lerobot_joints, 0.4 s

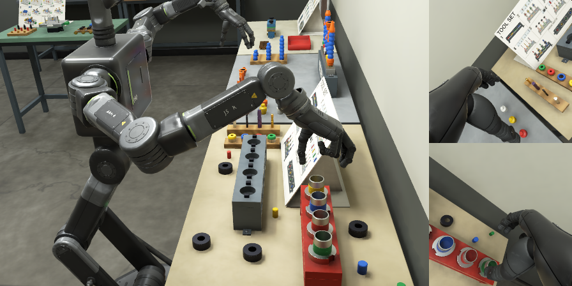R joints 83 49 -57 71 65 -79 17, 612 -382 309, 0 0 -100, 100 -1 0, 73, tips 15 2 124, 24 90 126, 6 91 125, -10 40 66, -21 39 60. L joints 81 102 -56 113 106 -75 -6, 331 448 343, 0 0 -100, -94 34 0, 96, tips 15 12 123, 21 -106 124, 4 -106 125, -13 -107 122, -28 -104 102. Torso joints 378. Base. Camera 531 -1297 832, -16 87 -46, 99 14 -7
{"right_j1.pos": 83.2, "right_j2.pos": 49.4, "right_j3.pos": -57.0, "right_j4.pos": 71.3, "right_j5.pos": 64.7, "right_j6.pos": -79.0, "right_j7.pos": 16.7, "right_grip.pos": 76, "right_thumb_x.pos": 15.2, "right_thumb_y.pos": 2.5, "right_thumb_z.pos": 124.3, "right_index_x.pos": 23.7, "right_index_y.pos": 90.0, "right_index_z.pos": 125.6, "right_middle_x.pos": 6.1, "right_middle_y.pos": 90.6, "right_middle_z.pos": 125.3, "right_ring_x.pos": -10.1, "right_ring_y.pos": 40.1, "right_ring_z.pos": 66.4, "right_little_x.pos": -21.0, "right_little_y.pos": 39.0, "right_little_z.pos": 59.9, "left_j1.pos": 80.6, "left_j2.pos": 101.8, "left_j3.pos": -55.5, "left_j4.pos": 112.8, "left_j5.pos": 106.1, "left_j6.pos": -75.2, "left_j7.pos": -5.7, "left_grip.pos": 100, "left_thumb_x.pos": 15.1, "left_thumb_y.pos": 12.0, "left_thumb_z.pos": 123.1, "left_index_x.pos": 21.1, "left_index_y.pos": -105.7, "left_index_z.pos": 124.2, "left_middle_x.pos": 4.0, "left_middle_y.pos": -106.2, "left_middle_z.pos": 125.3, "left_ring_x.pos": -12.5, "left_ring_y.pos": -106.9, "left_ring_z.pos": 121.5, "left_little_x.pos": -28.1, "left_little_y.pos": -104.4, "left_little_z.pos": 102.2, "t1.pos": 378.3, "forward.pos": 0.0, "left.pos": 0.0, "turn_left.pos": 0.0}

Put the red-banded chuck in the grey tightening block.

{"right_j1.pos": 73.2, "right_j2.pos": 52.1, "right_j3.pos": -59.8, "right_j4.pos": 74.6, "right_j5.pos": 63.2, "right_j6.pos": -67.9, "right_j7.pos": 19.7, "right_grip.pos": 72, "right_thumb_x.pos": 15.2, "right_thumb_y.pos": 5.5, "right_thumb_z.pos": 124.3, "right_index_x.pos": 23.7, "right_index_y.pos": 89.0, "right_index_z.pos": 125.6, "right_middle_x.pos": 6.1, "right_middle_y.pos": 88.6, "right_middle_z.pos": 125.3, "right_ring_x.pos": -10.1, "right_ring_y.pos": 40.1, "right_ring_z.pos": 65.4, "right_little_x.pos": -21.1, "right_little_y.pos": 39.1, "right_little_z.pos": 60.3, "left_j1.pos": 80.6, "left_j2.pos": 101.8, "left_j3.pos": -55.5, "left_j4.pos": 112.8, "left_j5.pos": 106.1, "left_j6.pos": -75.2, "left_j7.pos": -5.7, "left_grip.pos": 100, "left_thumb_x.pos": 15.0, "left_thumb_y.pos": 12.0, "left_thumb_z.pos": 123.1, "left_index_x.pos": 21.1, "left_index_y.pos": -105.6, "left_index_z.pos": 124.2, "left_middle_x.pos": 4.0, "left_middle_y.pos": -106.2, "left_middle_z.pos": 125.3, "left_ring_x.pos": -12.6, "left_ring_y.pos": -106.9, "left_ring_z.pos": 121.5, "left_little_x.pos": -28.1, "left_little_y.pos": -104.4, "left_little_z.pos": 102.2, "t1.pos": 378.4, "forward.pos": 0.0, "left.pos": -0.1, "turn_left.pos": 0.0}
